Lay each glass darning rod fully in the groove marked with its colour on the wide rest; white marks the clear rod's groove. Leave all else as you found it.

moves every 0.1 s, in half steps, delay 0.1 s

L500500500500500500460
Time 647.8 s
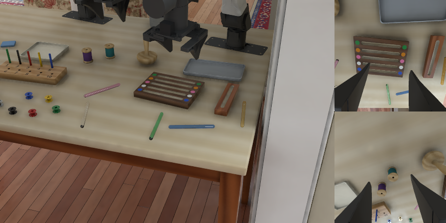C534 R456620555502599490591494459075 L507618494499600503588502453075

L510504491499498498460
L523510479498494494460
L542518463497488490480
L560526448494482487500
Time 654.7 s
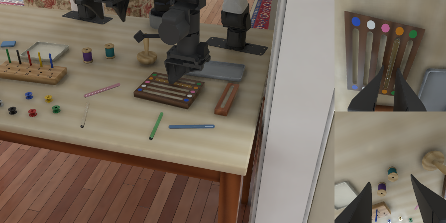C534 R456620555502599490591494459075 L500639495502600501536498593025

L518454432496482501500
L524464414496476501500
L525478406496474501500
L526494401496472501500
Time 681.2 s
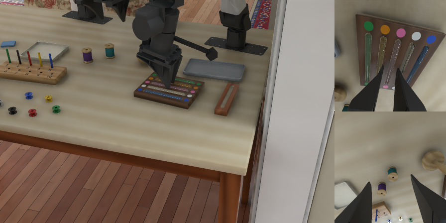C534 R456620555502599490591494459075 L499639492480598508463500407024

L527442542
L533442557
L534448561
L535456559
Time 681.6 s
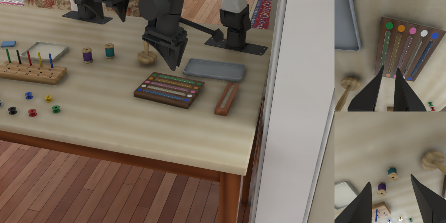C534 R456620555502599490591494459075 L504629499479598508463500407024

L531466551
L524474541
L514484527
L508492512
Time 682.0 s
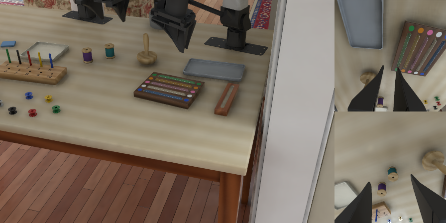C534 R456620555502599490591494459075 L509622509479598508463500407024

hold
hold
hold
hold
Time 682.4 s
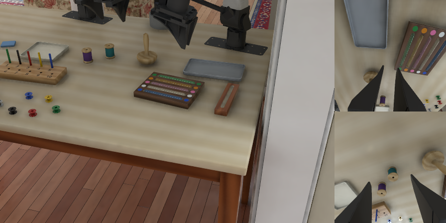C534 R456620555502599490591494459075 L510621511479598508463500407024

hold
hold
hold
hold
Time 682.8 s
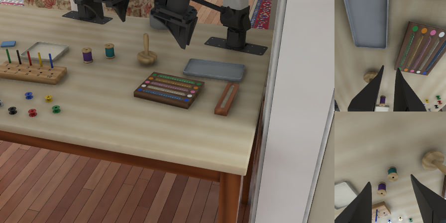C534 R456620555502599490591494459075 L510621511479598508463500407024

hold
hold
hold
hold
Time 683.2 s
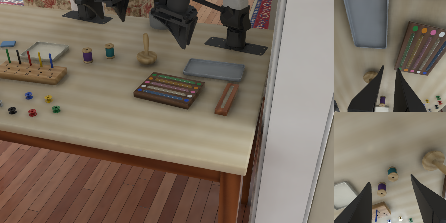C534 R456620555502599490591494459075 L510621511479598508463500407024

done
